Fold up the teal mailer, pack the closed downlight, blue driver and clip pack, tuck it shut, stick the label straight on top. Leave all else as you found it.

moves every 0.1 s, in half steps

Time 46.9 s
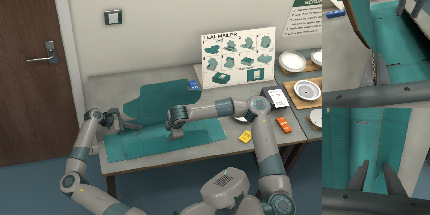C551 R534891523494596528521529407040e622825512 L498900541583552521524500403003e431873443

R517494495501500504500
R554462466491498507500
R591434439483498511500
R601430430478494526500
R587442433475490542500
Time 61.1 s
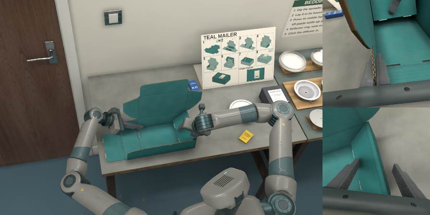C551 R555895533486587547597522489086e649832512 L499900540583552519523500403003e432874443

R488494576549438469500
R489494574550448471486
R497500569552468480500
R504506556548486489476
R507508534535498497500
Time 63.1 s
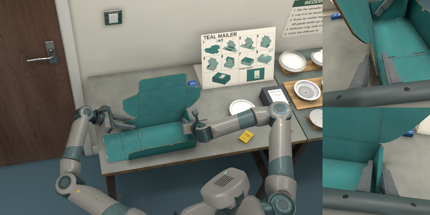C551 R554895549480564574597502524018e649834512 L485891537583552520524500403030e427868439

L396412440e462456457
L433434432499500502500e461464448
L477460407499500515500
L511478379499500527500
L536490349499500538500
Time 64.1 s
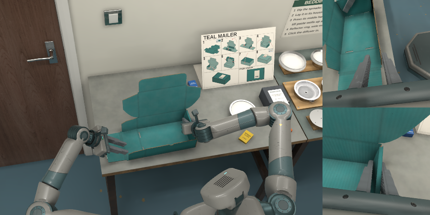C551 R554895549480564574597502524017e649834512 L483878490568571521524506403030e409853399

L572512385
L550508431
L526504467
hold
hold
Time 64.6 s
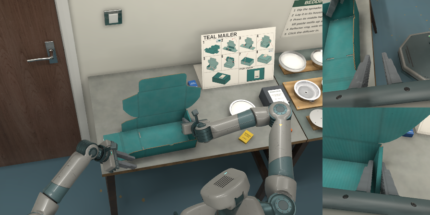C551 R554895549480564574597501524017e649834512 L492880476567571521523506403030e407852389

hold
hold
R503498499
R503492499
hold
hold
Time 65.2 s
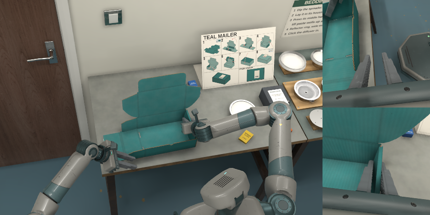C551 R554894549481564574597501524016e649833512 L492880476568571520523505403030e407852389

R503498499
R503502499
hold
hold
hold
hold
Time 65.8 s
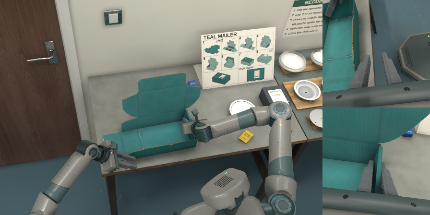C551 R554894549481564574597501524015e649834512 L492880476568571520523505403030e407852389

R504500499498502506500
R506498500498502512500
R508498501497502514500
R506496500499500510493
R504496499498500506494
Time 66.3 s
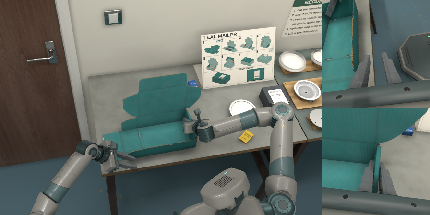C551 R555895549478564573597507523012e652835512 L492880476568571520523505403030e407852389

R501496498499500502494
R499498497501500496500
R499498497503500492500
R499500497503500491500
R499500497503500491500
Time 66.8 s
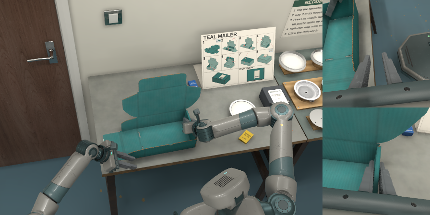C551 R554895549479564574597504523012e651835512 L492880476568571520523505403030e407852389

R501500498
hold
hold
hold
L522536499
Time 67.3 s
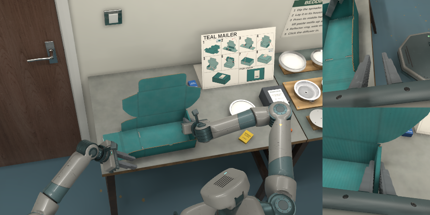C551 R554895549481564574597502524011e649834512 L492880476568571520523506403030e407852389

L538574501
L534598506
R501500498501500498495 L511594517
R501500498501500498495 L476568551
R501500498501500498495 L452544587500498500512e512528557
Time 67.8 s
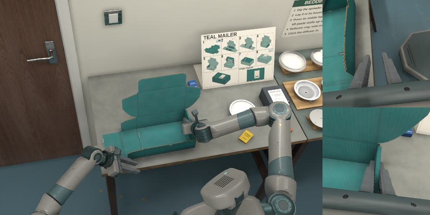C551 R554895549482564575597501523009e649834512 L494896480568571520523505403030e408857391

L464524615e519532589
R502500501500500500500 L494510625502500501537e527532611
L548500612506500502500e533526622
L595492593509500503503
L624486565515498505500
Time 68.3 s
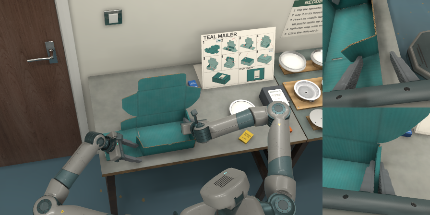C551 R554895549483564575597500522009e648834512 L498898501568570521523507403070e412863410

L628480541520498505483
L604478513
L572476495510500501464
L540480489
hold
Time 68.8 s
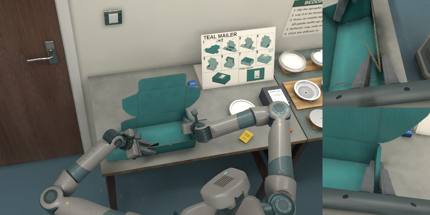C551 R554895549482564575597500523009e648834512 L514895504566570527523515404024e416864421

L510494495502500501497
hold
L503498499
L503498499501500498497
L502498501501500498497
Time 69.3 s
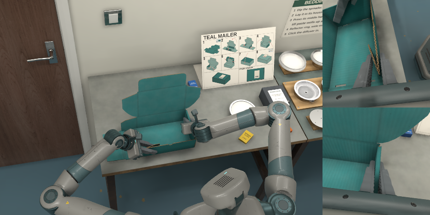C551 R554895549482564575597500523009e648834512 L515894503566570527523516404019e417864421

L497498503500500500507
L483498505500500500500
L464498506498500499527
L427494502492500499500
L394488499482498496511
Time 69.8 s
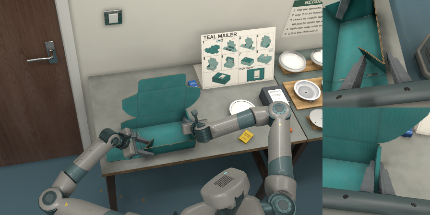C551 R554895549482564575597500523009e648834512 L508894504566570526523513404064e416864419

L369482511469484491500
L358480531457466485492e488476479
L373482553452444481500
L396488567450430478484
L418490577450424478500
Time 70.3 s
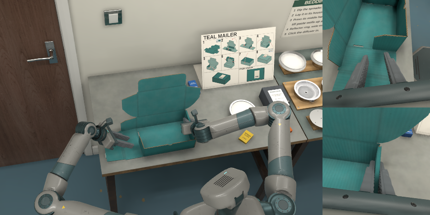C551 R554895549482564575597500523009e648834512 L484891512568569525549483414040e413860415

L427494582450422478485
L428498585447426477500
L426500589443430476484
L437502590442434473500e529486574
L455504592440436472491
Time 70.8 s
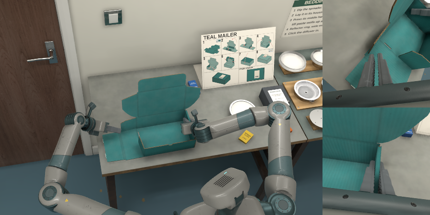C551 R554895549482564575597500523009e648834512 L470892529566569531574448458000e416858423

L496506590442438473500
L537506581447444477500
L568504535459456484500
L581500482474470489500
L580498424e470496447
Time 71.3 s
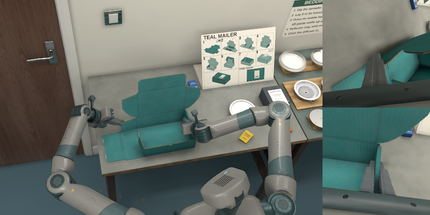C551 R554895549482564575597500524009e648834512 L477893538565569531573431500000e422856434

L583498391
L601498404
L624500437
L634500488506502502500
L626498527514502503500
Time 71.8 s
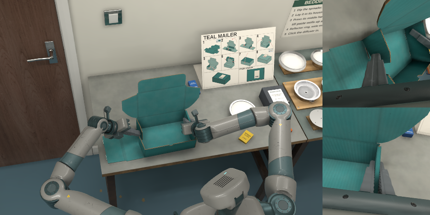C551 R554895549481564574597501525009e649834512 L498893525564569532573432501000e417856426

L591496560528502506500e531506557
L554496576537502509500e526512545
L522496571535500508500e519512530
L506496555528500506500e514516520
Le509512512
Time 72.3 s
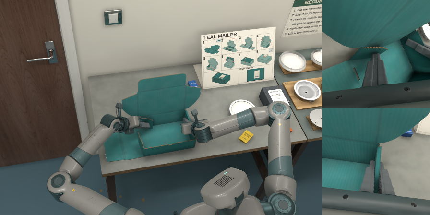C551 R554895549482564575597500523009e648834512 L506893537562565545576436488000e422858434

L499498508506500500500
L499498466486500497500
L489498424470500494500
L448498395461500491500e466478441
L398498386463500491500e455484412
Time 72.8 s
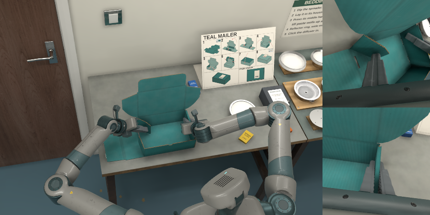C551 R554895549482564575597500523009e648834512 L504893530563567539574433494000e420857431

L356498398e452486396
L329498414484500497500e456490396
L317500429e462488398
L314502437
L319506443
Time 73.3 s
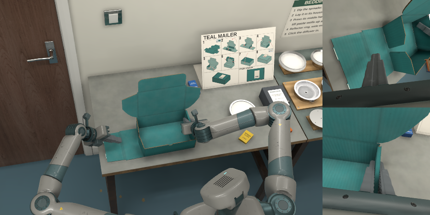C551 R554895549482564575597500524009e649834512 L470893513565569531572431502000e411854410

L333510452
L375516464
L423520477
L466518488
L487510495
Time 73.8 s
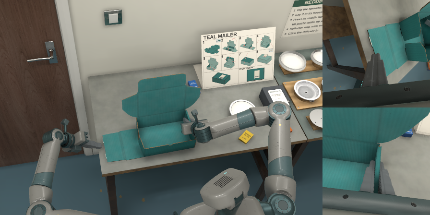C551 R554895549482564575597500524009e649834512 L450897507566569531572431502000e409855402

hold
hold
hold
hold
R504498499497500508500
R506498500495500515500 L504500499
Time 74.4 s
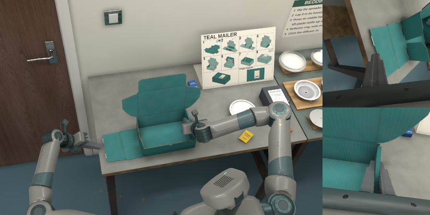C551 R554895549481564574597502523009e649834512 L449897507565569531572431503000e409855401

R508498501495500521500 L511510500
R508498501495500521500 L523518502
R506500500497500516500 L555516511
L586500520e507506524
R503500499499500502500 L596468521e507492534
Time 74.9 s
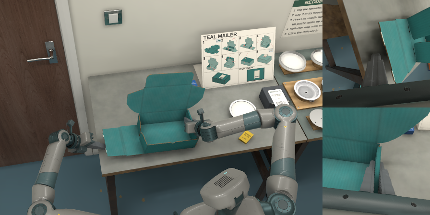C551 R555895549474563573596512524009e656837511 L457899509565569531572431503000e409856403

R501500498499500496500 L591434519
R498500499502500488500 L574400518503500497500
R491500495504500482500 L571384516505502493515
R491500495503500484500 L565404519508504490500
R493500495502500488500 L565434521508504488540
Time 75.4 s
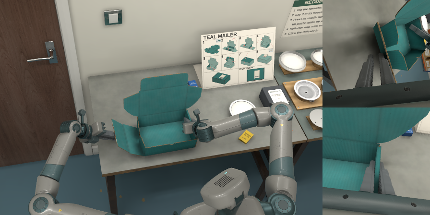C551 R555895549480564574597503524009e651835512 L471882513567567532570429500028e410852408

L581468524508504488531
L598488528507502492526e514510543
L613504529e519506555
Re489492500 L615512528
L610518526504500506500
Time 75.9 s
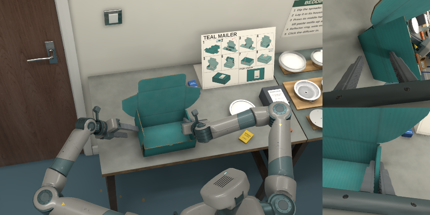C551 R554895549481564575597501524009e649834512 L490881519570563533567426497067e413853416

L596518521505496517496
L575526516504490542500
L555528513503482565500
L531532513506474580500
L510530519510468586500
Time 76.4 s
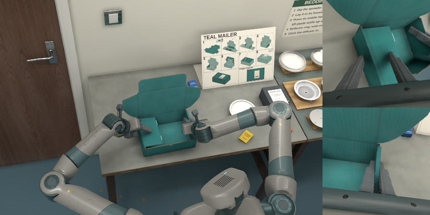C551 R555895549481564575597500524009e649833512 L502886521544580540587451502064e418846428

L498532525521464584500
L490542535529464580495
L477552547540462573500
L461550552549464566490
L455532550553474548500
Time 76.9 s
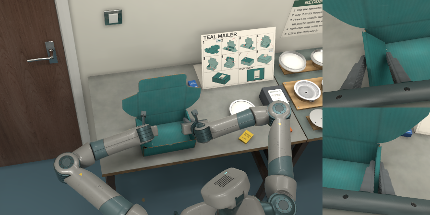C551 R554895549482564575597500523009e648833512 L499894529492578562598494519051e428841445

L456524540547484529489
L465516526533492516500
L478508514519496507460
hold
hold
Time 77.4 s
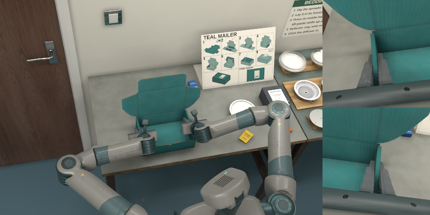C551 R554895549482564575597500523009e648833512 L494896533483565574597499523009e429847446

hold
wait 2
R501522498500500500507 L499524502506500502507e500516500
R500544500502500501500 L499544504509502503500
R500560506514500503500 L499554510517502506500
R498564512524500504500 L498554512521500505500
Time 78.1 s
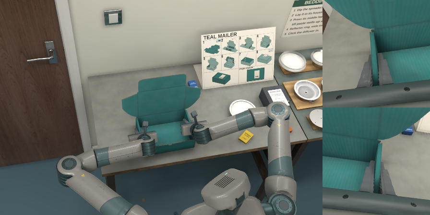C551 R554897549483564575597500522010e647835513 L494898533483563576597500522009e429848446

R497552514524500504500 L497548514523500506500
hold
hold
hold
R499550508
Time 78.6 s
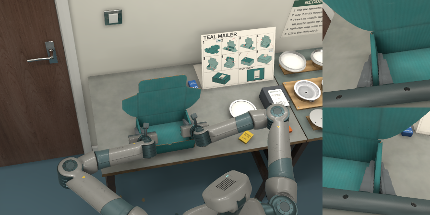C551 R554898549482560578597500522010e646837513 L494897534482559579597500522010e429850446

R500544506512500502507 L501550504508500501507
R502522501500500500500 L501528498496500499500
R503494491489500496513 L504500489484500497514e499476502
R506458470488500498500 L508460471486500497500e496454499
R513412450496500499511e506464494 L510410453494500498510e491436488
